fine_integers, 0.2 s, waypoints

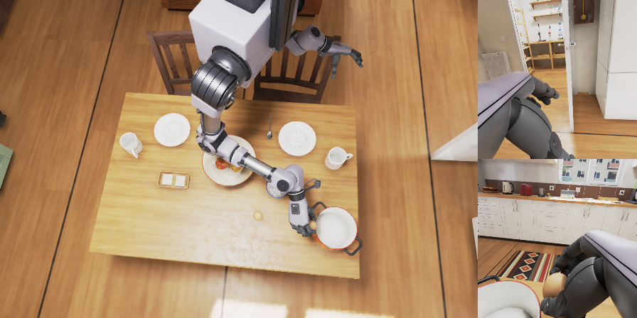R 476 -289 183, 59 2 -81, 31 -93 21, 33, tips 15 20 125, 22 66 125, 5 70 125, -12 62 121, -31 63 109. L 266 340 256, 55 -17 -82, -59 -77 -23, 96, tips 15 12 123, 26 -105 124, 5 -106 125, -16 -106 122, -40 -102 103. Base. Camera 386 -564 1458, -22 26 -94, 83 56 -4
47578,-28944,18329,28405,5552,9357,3302,1520,1983,12476,2213,6567,12535,500,7003,12526,-1211,6206,12144,-3142,6304,10930,26600,34000,25581,-27729,10474,-9377,9600,1502,1197,12309,2592,-10542,12444,500,-10619,12530,-1612,-10638,12166,-3973,-10203,10318,0,0,0

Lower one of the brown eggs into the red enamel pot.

47355,-29030,18295,28426,5580,9353,1775,1480,2631,12440,2215,6378,12498,500,6572,12390,-1216,6060,12073,-3146,6298,10931,26411,33926,25499,-27738,10467,-9342,9600,1500,1195,12310,2592,-10540,12445,500,-10616,12531,-1612,-10637,12167,-3972,-10201,10319,2142,2162,546
